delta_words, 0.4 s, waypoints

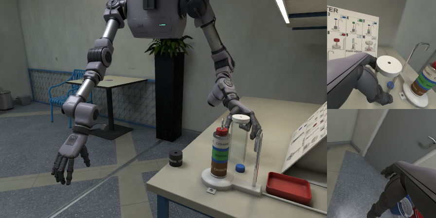R -314 440 688, 0 100 0, -33 0 -94, 96, tips 15 -12 123, 26 105 124, 5 106 125, -16 106 122, -40 102 103. L 275 295 718, -35 70 -62, -87 0 49, 74, tips 14 -2 124, 25 -91 126, 5 -91 125, -11 -41 63, -27 -39 56. Base. Camera 1226, 0 28 96, 100 0 0

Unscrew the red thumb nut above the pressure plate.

L right 4 up 10 away 7 close 1t501499500i500500500m500500500r500501504l500501503 B500500500
